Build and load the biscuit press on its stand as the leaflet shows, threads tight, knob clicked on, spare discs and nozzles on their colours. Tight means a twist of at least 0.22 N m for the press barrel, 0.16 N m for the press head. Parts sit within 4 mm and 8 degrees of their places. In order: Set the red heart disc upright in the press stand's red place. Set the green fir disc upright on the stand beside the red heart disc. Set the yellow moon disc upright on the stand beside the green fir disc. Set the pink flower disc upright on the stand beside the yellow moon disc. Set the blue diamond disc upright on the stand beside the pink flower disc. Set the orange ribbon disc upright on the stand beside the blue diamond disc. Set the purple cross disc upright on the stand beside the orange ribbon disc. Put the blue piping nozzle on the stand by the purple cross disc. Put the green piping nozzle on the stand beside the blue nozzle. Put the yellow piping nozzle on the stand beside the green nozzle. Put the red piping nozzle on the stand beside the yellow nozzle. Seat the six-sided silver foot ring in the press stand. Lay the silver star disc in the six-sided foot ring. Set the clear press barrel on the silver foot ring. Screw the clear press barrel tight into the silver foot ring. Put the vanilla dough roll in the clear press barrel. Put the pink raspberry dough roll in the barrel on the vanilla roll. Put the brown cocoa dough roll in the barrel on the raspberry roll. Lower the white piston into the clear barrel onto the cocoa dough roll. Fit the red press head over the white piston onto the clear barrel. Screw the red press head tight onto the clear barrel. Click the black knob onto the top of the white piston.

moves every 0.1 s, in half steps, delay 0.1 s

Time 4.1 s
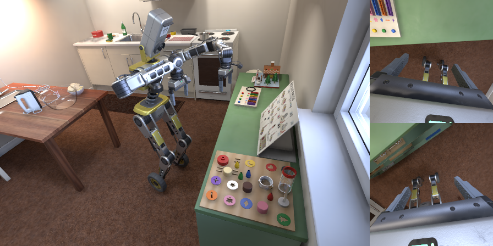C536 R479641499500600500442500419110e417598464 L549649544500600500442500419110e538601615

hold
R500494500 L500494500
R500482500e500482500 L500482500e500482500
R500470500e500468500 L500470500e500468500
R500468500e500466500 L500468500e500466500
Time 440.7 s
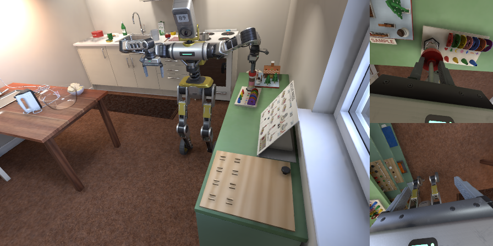C536 R433634576500600500405500532110e381592624 L615663629500600500453500412036e586582568

L500500500500396500500e500500500
L500500500500396500500
L500500500500396500500
L500500500499396502500e499496502
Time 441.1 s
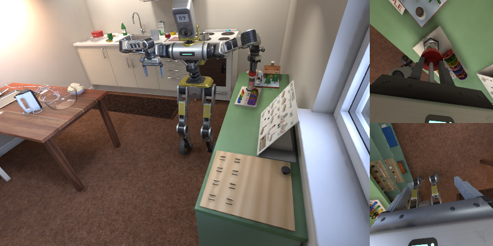C536 R433634576500600500405500532110e381592624 L615663629500600500528500404036e586584567

L500500500499398502500
L500498500500398500500e499494504
L501500498500396500500e499494502
L501500498500396500500
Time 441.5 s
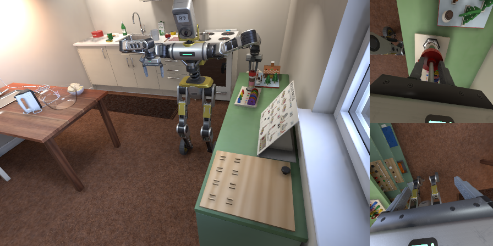C536 R433634576500600500405500532110e381592624 L615663629500600500587500451036e586584567

L500500500500396500500e499498502
L500500500500396500500
L500500500500396500500
L500500500500396500500e499496502
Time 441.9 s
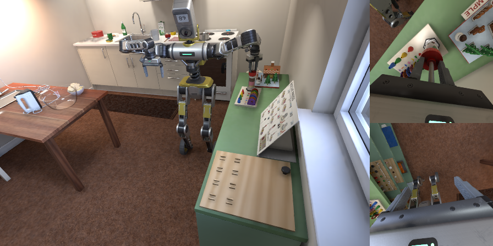C536 R433634576500600500405500532110e381592624 L615663628500600499594500535036e586584567

L500500500500396500500
L499500502500400500500e501504498
L500500500502418501500e499494504
L500500500500438500500
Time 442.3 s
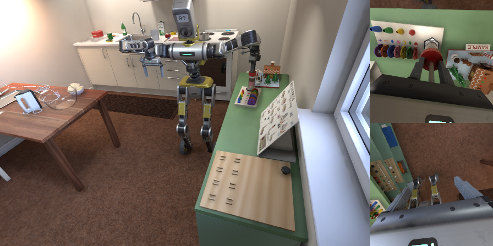C536 R433634576500600500405500532110e381592624 L615663629500600499552500585036e586585567

L500502500500454500500
L500506500500462500500
L501504498500478500500
hold
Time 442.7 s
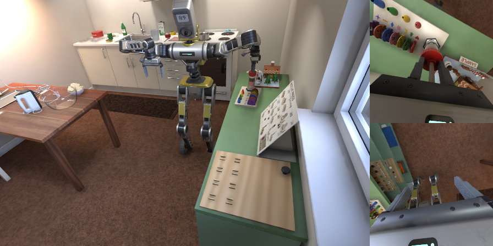C536 R433634576500600500405500532110e381592624 L615664628500600500514500599036e586585567

hold
L500500500500500500464
hold
hold
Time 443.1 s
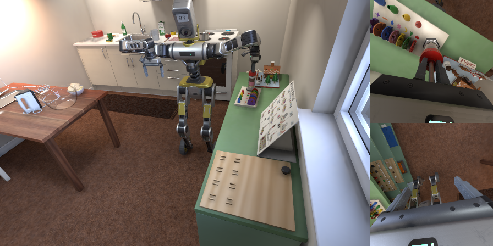C536 R433634576500600500405500532110e381592624 L615664629500600500512500599021e586585567

hold
L500502500499508502500
L500502500498542501500
L500502500498580499500
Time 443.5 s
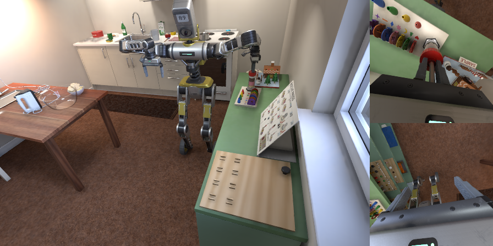C536 R433634576500600500405500532110e381592624 L615664628500600500518500598021e586585567

L500502500500598500500
L500502500500602500500
L500502500500602500500
L500502500500602500500
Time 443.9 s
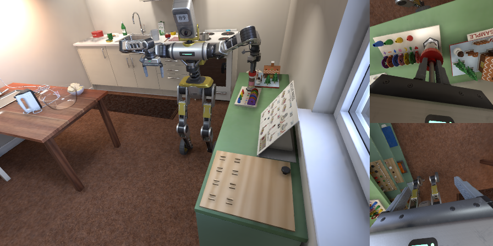C536 R433634576500600500405500532110e381592624 L615664628500600500578500562021e585580569

L502502501500602500500
L501502502500602500500e500484515
L502502501500602500500e502496509
L502502501500602500500e502504499
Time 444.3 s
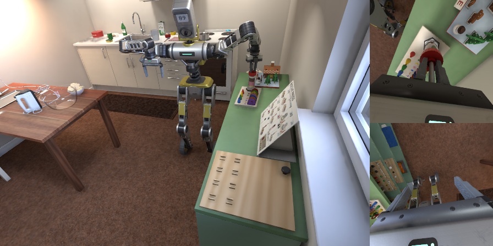C536 R433634576500600500405500532110e381592624 L615664628500600500600500491021e585575573

L502502501500602500500e502504499
L502502501500600500500e501496504
L502502501500600500500e500500500
L502502501501602498500e500500500
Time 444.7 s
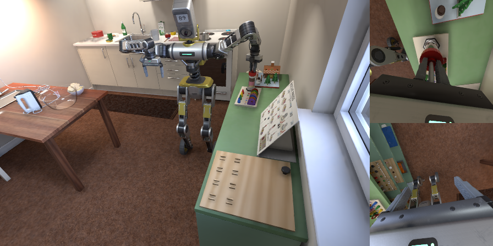C536 R433634576500600500405500532110e381592624 L615664628500600500574500432021e585575573

L500502500501602498500e499504496
L502502501500602500500
L502502501500602500500e502502501
L500502500500602500500e500502500
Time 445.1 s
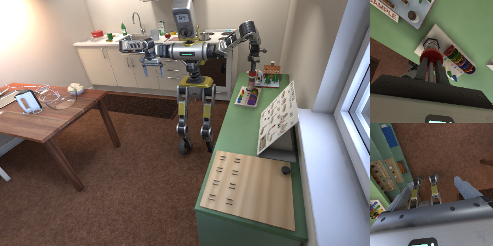C536 R433634576500600500405500532110e381592624 L615664629500600500498500400021e585574573

L500502500500602500500e501502498
L500502500500602500500e500500500
L502502501500600500500e502504499
L501502498500600500500e500502500
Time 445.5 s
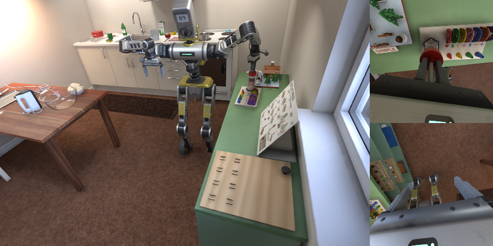C536 R433634576500600500405500532110e381592624 L615664629500600500430500429021e585574573

L501502498500602500500
L500502500498600499500e497478518
L500502500498580499500
L501502498500558500500
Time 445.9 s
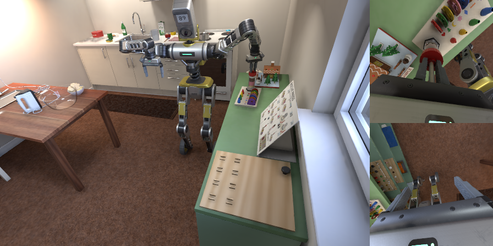C536 R433634576500600500405500532110e381592624 L615664629500600500400500494021e584572575

L501502498500532500500
hold
hold
L500502500500500500515
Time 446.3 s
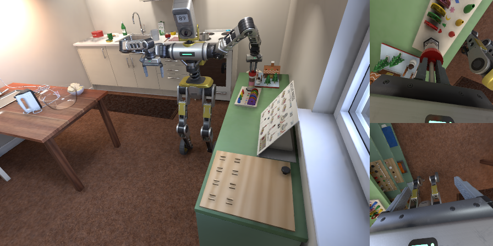C536 R433634576500600500405500532110e381592624 L615664629500600500401500514021e584570577

hold
hold
hold
L500500500500496500500
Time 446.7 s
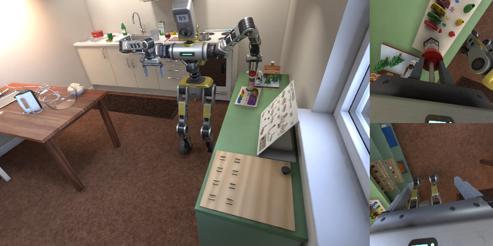C536 R433634576500600500405500532110e381592624 L615664629500600500401500514036e584570577

L500498500500482500500
L500496500500464500500
L500496500500434500500
L500498500500406500500
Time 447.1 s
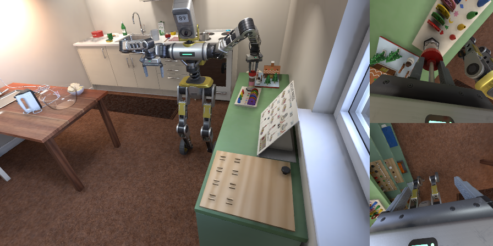C536 R433634576500600500405500532110e381592624 L615664629500600500400500495036e584571576

L500500500500394500500e509534476
L500502500500390500500
L500502500500390500500
L500500500500390500500e506532485
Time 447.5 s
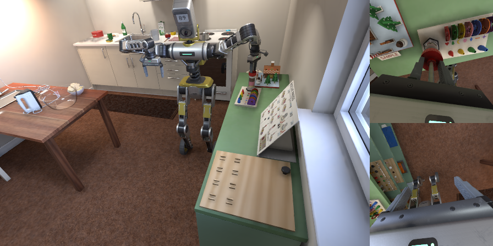C536 R433634576500600500405500532110e381592624 L615664628500600500433500425036e585577571

L500500500500390500500
L500500500500390500500
L500500500500390500500
L500500500498390499500e504504501
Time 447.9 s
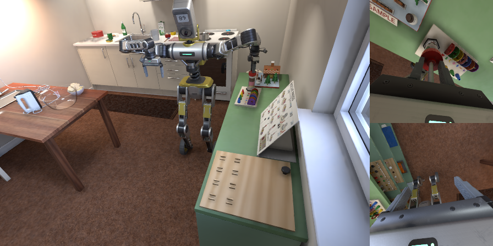C536 R433634576500600500405500532110e381592624 L615664628500600500509500400036e586583568

L500500500498390499500
L500500500499390502500e501498502
L500500500499390502500e499496502
L500500500500392500500
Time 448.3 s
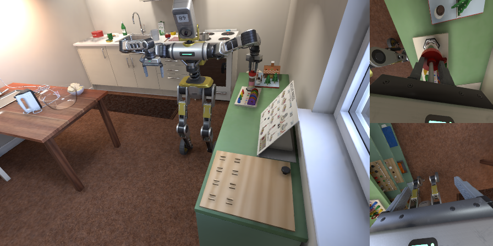C536 R433634576500600500405500532110e381592624 L615664628500600500579500439036e586584567

L500500500500390500500e500496500
L500500500500390500500
L500500500500390500500e500502500
L500500500500390500500e498496501
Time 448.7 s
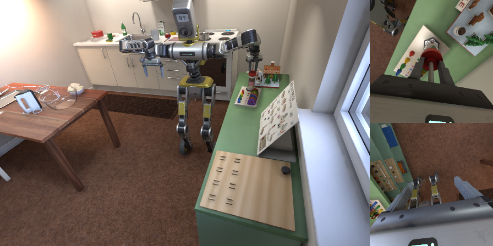C536 R433634576500600500405500532110e381592624 L615664628500600499600500505036e586584567

L501500498500390500500
L500500500500390500500e499498502
L500500500499390502500e499496502
L500498500499390502500
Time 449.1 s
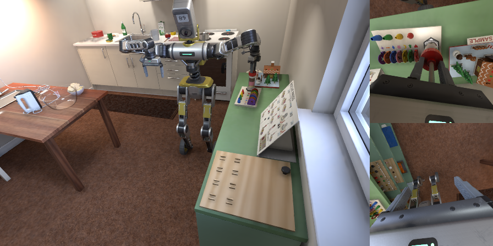C536 R433634576500600500405500532110e381592624 L615664628500600499556500583036e586584567

L500500500502390501500e499500502
L500502500502390501500
L500500500500390500500
L502500501500394500500e502504499
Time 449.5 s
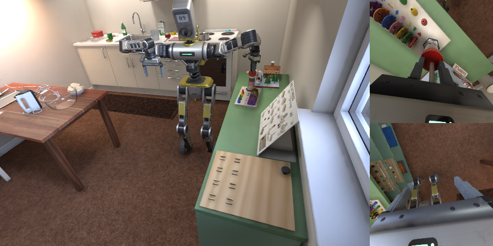C536 R433634576500600500405500532110e381592624 L615664628500600500488500599036e586584567

L500500500500414500500e498488506
L500500500500434500500
L500502500500450500500
L500504500500462500500
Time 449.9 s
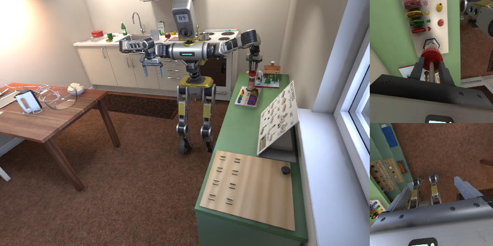C536 R433634576500600500405500532110e381592624 L615664629500600500427500568036e586584567

L500504500500478500500
hold
hold
L500500500500500500464
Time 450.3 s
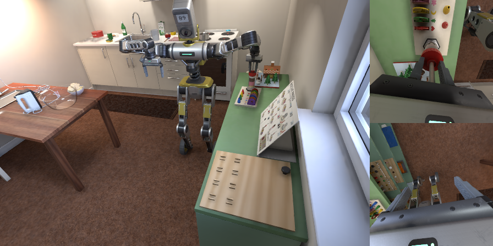C536 R433634576500600500405500532110e381592624 L615664629500600500418500557036e587586567

hold
hold
hold
L501502498500508500500
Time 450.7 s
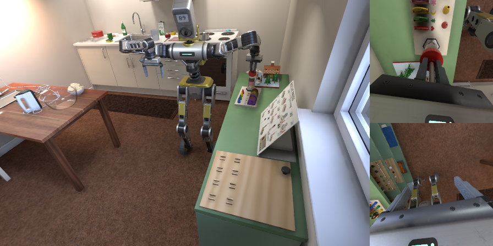C536 R433634576500600500405500532110e381592624 L615664629500600500418500557019e587586567

L501502498498544499500
L500502500498582499500
L500502500498602499500
L500502500500606500500
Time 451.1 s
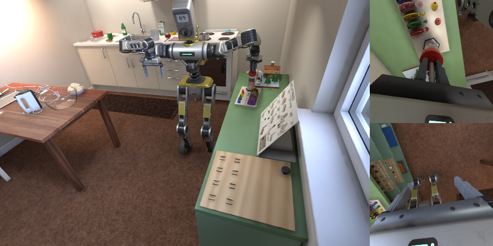C536 R433634576500600500405500532110e381592624 L615664629500600500447500585019e586584568

L500502500500604500500
L500502500498604499500
L500502500498604499500
L500502500500604500500
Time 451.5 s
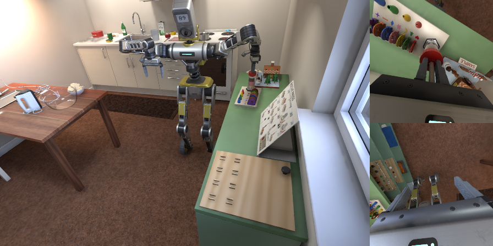C536 R433634576500600500405500532110e381592624 L615664628500600500522500598019e585578571

L500502500500604500500e499486510
L500502500498604499500e503496505
L500502500498604499500e502502501
L500502500500604500500e502502501
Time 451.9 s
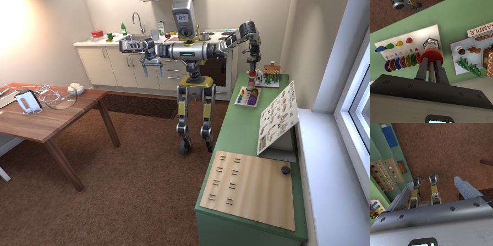C536 R433634576500600500405500532110e381592624 L615664628500600500584500555019e585575573

L500502500500604500500e501494504
L500502500500604500500e501500502
L500502500500604500500e501500502
L502502501500604500500e502504499
